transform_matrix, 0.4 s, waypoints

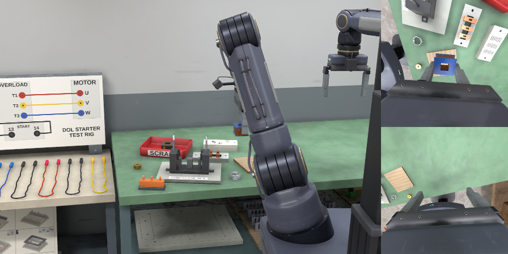R 450 -76 238, 0 0 -100, 0 -100 0, 110. L 434 243 128, 1 0 -100, 100 5 1, 47. Base. Camera -1059 454 577, 96 -3 -29, -3 -100 0
right matrix: 1.000 0.000 -0.002 0.450 0.000 -1.000 -0.001 -0.076 -0.002 0.001 -1.000 0.238; gripper: 0.110
left matrix: -0.047 0.999 0.008 0.434 0.999 0.047 -0.004 0.243 -0.004 0.007 -1.000 0.128; gripper: 0.047
base: 0.000 0.000 0.000

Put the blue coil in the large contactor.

right matrix: 1.000 0.000 -0.001 0.450 0.000 -1.000 -0.001 -0.076 -0.001 0.001 -1.000 0.238
left matrix: 0.031 1.000 0.003 0.387 1.000 -0.031 -0.004 0.354 -0.004 0.003 -1.000 0.176; gripper: 0.044
